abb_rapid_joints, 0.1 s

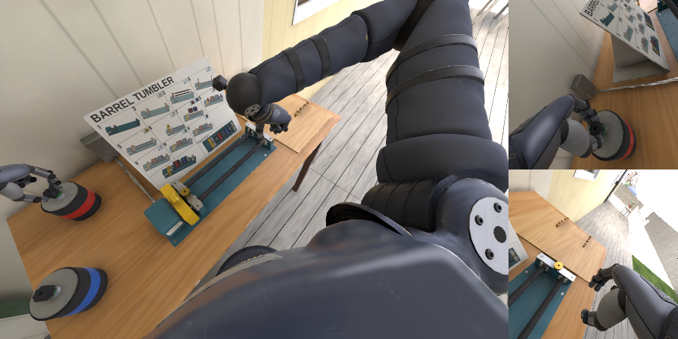R joints 112 41 -115 128 80 -105 151, 426 -226 1016, 0 0 -100, 38 -92 0, 42, tips 15 18 124, 23 75 125, 6 75 125, -10 40 66, -22 39 60. L joints 85 78 -93 94 100 -47 -21, 540 412 965, 0 1 -100, -86 52 0, 22, tips 15 -27 124, 24 -64 125, 7 -64 125, -10 -43 56, -22 -42 50. Torso joints 710. Base. Camera 111 -29 1407, 47 -22 -85, -43 -90 0
T_ROB_R: MoveAbsJ [112.5,40.7,-114.7,128.1,80.0,-104.6,150.5], vmax, fine, tool0;
T_ROB_R: g_MoveTo 41.9;
T_ROB_R: Set_thumb [14.9,18.4,124.3];
T_ROB_R: Set_index [23.3,75.2,125.0];
T_ROB_R: Set_middle [6.2,75.4,125.3];
T_ROB_R: Set_ring [-9.8,40.1,65.7];
T_ROB_R: Set_little [-21.5,38.6,59.6];
T_ROB_L: MoveAbsJ [84.9,77.9,-92.6,93.8,100.3,-47.3,-20.6], vmax, fine, tool0;
T_ROB_L: g_MoveTo 22.0;
T_ROB_L: Set_thumb [14.8,-26.9,124.2];
T_ROB_L: Set_index [23.7,-64.3,125.0];
T_ROB_L: Set_middle [6.7,-63.5,125.1];
T_ROB_L: Set_ring [-10.2,-42.8,55.5];
T_ROB_L: Set_little [-22.0,-41.9,50.4];
Set_torso [710.2];
Set_base [0.0,0.0,0.0];

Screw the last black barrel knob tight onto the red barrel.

T_ROB_R: g_MoveTo 41.8;
T_ROB_R: Set_thumb [14.9,18.6,124.3];
T_ROB_R: Set_index [23.4,76.0,125.6];
T_ROB_R: Set_middle [6.2,75.0,125.2];
T_ROB_R: Set_ring [-9.8,40.1,65.1];
T_ROB_R: Set_little [-21.1,38.7,59.0];
T_ROB_L: MoveAbsJ [82.1,73.9,-89.0,84.1,116.5,-57.0,-50.8], vmax, fine, tool0;
T_ROB_L: g_MoveTo 7.0;
T_ROB_L: Set_thumb [16.9,-45.9,119.1];
T_ROB_L: Set_index [22.2,-54.5,122.1];
T_ROB_L: Set_middle [5.9,-55.9,121.8];
T_ROB_L: Set_ring [-10.6,-42.3,56.1];
T_ROB_L: Set_little [-21.6,-41.9,50.5];
Set_base [-0.1,0.0,0.0];
